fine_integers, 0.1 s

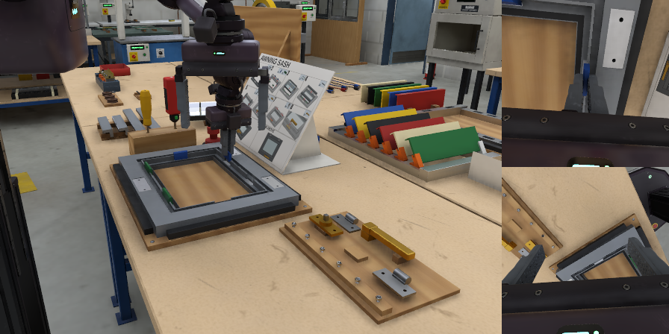R 377 -245 267, 0 0 -100, -96 26 0, 110. L 438 182 64, -3 10 -99, 97 26 0, 6. Base. Camera 298 -898 452, 17 91 -37, 98 -19 0
37708,-24513,26673,-19066,24960,22,11000,43796,18230,6369,-18606,-24172,-963,642,0,0,0

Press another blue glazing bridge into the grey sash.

37646,-24437,26723,-19062,24954,16,11000,43761,18158,6217,-18798,-24420,-611,42,-4,7,2
